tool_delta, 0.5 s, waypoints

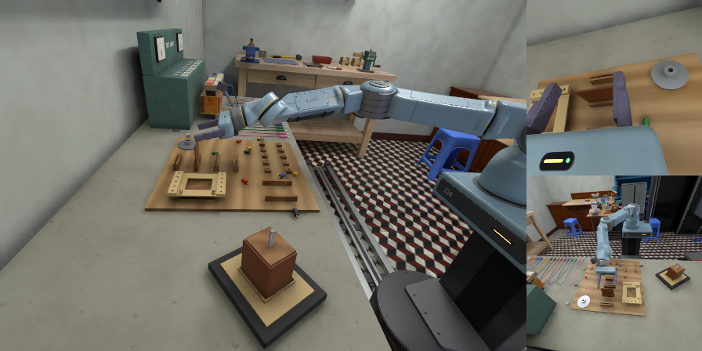R -148 264 686, -95 30 -10, -11 0 99, 72. Base. Camera 377, 5 51 86, 100 -9 0

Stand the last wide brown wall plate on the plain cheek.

R479500511 B500500500
